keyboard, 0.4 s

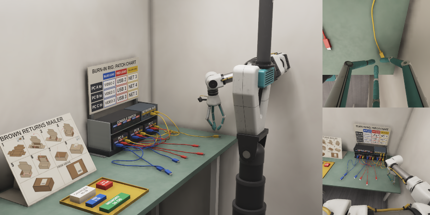R 312 712 2313, 11 99 7, 82 -13 56, 16, tips 0 -10 200, 17 10 200, -12 6 200. Base. Camera 781, 0 25 97, 100 0 0

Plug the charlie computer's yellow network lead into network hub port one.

> d11 f1 w3 k1 e16 l2
